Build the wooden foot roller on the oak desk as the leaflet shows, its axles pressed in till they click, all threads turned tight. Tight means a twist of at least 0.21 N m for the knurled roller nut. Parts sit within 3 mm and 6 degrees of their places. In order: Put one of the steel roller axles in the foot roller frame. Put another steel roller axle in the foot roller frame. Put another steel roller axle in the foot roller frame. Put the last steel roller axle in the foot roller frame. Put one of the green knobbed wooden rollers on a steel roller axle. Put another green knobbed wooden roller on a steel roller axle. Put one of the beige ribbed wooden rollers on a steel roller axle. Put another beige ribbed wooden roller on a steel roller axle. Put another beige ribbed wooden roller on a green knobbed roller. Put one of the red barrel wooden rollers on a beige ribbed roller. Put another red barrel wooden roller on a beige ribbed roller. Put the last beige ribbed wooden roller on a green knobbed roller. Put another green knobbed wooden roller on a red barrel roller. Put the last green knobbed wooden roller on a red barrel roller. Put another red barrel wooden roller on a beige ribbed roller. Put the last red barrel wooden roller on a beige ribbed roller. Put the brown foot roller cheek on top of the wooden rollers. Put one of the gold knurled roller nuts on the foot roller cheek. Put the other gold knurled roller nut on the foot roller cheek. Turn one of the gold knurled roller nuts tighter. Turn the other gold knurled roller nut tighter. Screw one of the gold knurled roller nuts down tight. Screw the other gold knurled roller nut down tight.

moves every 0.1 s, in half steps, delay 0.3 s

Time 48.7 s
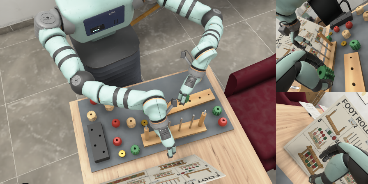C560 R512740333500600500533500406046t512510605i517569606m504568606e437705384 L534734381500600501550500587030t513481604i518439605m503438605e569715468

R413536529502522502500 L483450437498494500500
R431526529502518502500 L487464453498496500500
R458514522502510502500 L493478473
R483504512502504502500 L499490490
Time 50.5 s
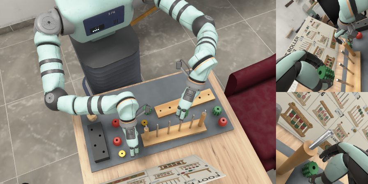C560 R484753339500600501507501400046t512510605i517569606m504568606e409722378 L529718358500600500543500590030t513481604i518439605m503438605e555701445

L498516504498500498500
L499534506496500498500
L500536504496500498500
L500528502
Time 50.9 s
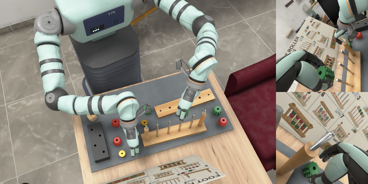C560 R484753339500600501507501400046t512510605i517569606m504568606e409722378 L529718358500600500543500590031t512482604i517439605m503438605e555701445

L498522502
L498518502
L498508502
hold
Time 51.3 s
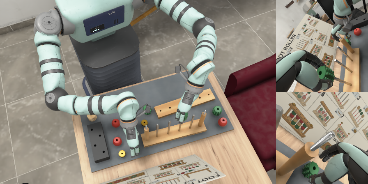C560 R484753339500600501507501400046t512510605i517569606m504568606e409722378 L529726359501600498543502590031t512482604i517439605m503438605e556707447

hold
R500518504498500500500 L498518502
R500538504t500504500i500497500m500497500 L498544502
R500540502t500510500i500492500m500491500 L500566502
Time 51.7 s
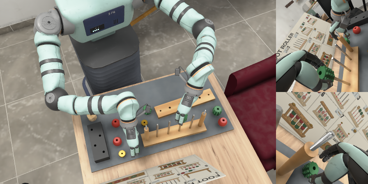C560 R484753338500600501507501400046t512510605i517569606m504568606e409722378 L529729359501600498543501590031t512482604i517439605m503438605e556709447

R500530502t500513500i500488500m500487500 L500578502t501490498i500506499m500504499
R500514502t500508500m500492500 L498568504500500500500t500497500i500502500m500501500
R498504504t500504499i500498499m500499499 L498546504t500501500i500499500m500499500
Rt501510497i500496498m500498498 L498522502t500501500i500499500m500499500
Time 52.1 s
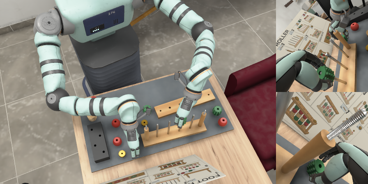C560 R484760339500600500507500400039t513514605i517566606m504565606e409725379 L529738359501600498543501590031t512482604i518439605m503438605e556714448

Rt501514496i500493498m500496498 Lt500502500i500498500m500498500
R498500502 Lt500502500i500498500m500498500
Rt500509498i500494499 Lt500506500i500494500m500495500
Rt500511498i500493499m501495499
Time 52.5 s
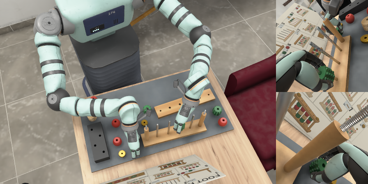C560 R484762339500600500507500400031t513517605i518561605m503562606e409726379 L529750359501600498544501590034t512484605i518438605m503437605e555720450

Rt500512498m501494499 Li500497500
R500490502t500514497i499492498 L498486502
R504470504500496500500 L496464504t501501500
R509444507500492500500t501510498i499495499m500495498 L495438507500502500500
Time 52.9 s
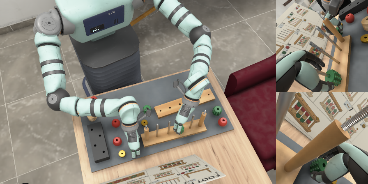C560 R484763339500600500507500400030t513518604i518560605m503562605e409726379 L529750359501600498543501590043t512488605i518433605m503432605e555720450

R513418511500490500500e513460489 L491414511
R515406512500490500500e517452488 L489406513500502500500
R517402512500490500500 L486418516500504500500
R517402512500488500500 L474448525502506500500e499482494
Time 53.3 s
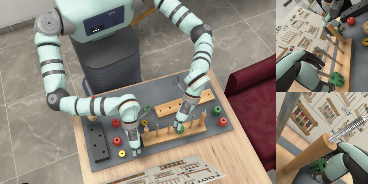C560 R485757339500600500510500401030t512518604i518560605m504562606e410724378 L529743359501600498544501590046t513490605i518432605m503432605e556717449

R519402512500488500500 L460484538502510500500
R521408512500488500500 L443512550500514502500
R524420514500486500500 L430524558500516502500
R530438519500482500500 L422530558502516500500
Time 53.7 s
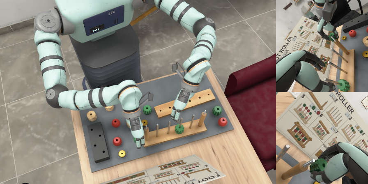C560 R489736342500600500519500402030t513518604i518560605m503561605e414713376 L525727363501600498547501589046t513490605i518432605m503431605e557708448

R541466524500474500500 L415534555502518500500
R549488527500468498500 L413536551502518502500
R555498528500466498500 L410536546502520502500
R555500530500466500500t500511498i500494499 L408532540502520502500
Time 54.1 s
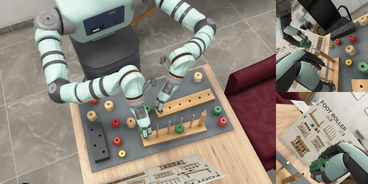C560 R496719344500600500530500405030t513518604i518560605m503561605e420703376 L510731374501600498556501583046t513490605i518432605m503431605e559713452

R555498530500468500500 L407532536500518502500
R551498529500470498500t500512498 L405532530500518500500e455536475
R543498524498472498500t500513497i499493499m500494499 L404532526502518500500e447536469
R528498517500480498500t500514497i499492499 L404532520502518502500
